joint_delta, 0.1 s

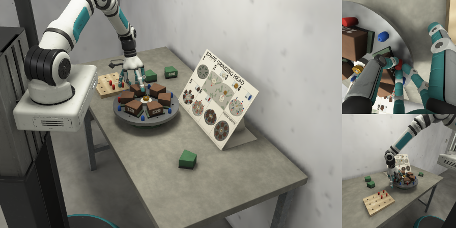R joints -75 61 79 -16 53 38, 264 535 99, 16 -25 -96, 68 73 -8, 13, tips 0 -15 147, 89 -29 145, 8 11 147, -8 12 147, -89 -29 145. Torso joints 822. Base. Camera 489 -1056 1082, -3 81 -58, 100 5 2

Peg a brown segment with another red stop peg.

R500493500506506499504t500497500i501500500m502502500r498502500l499500500 B500500500
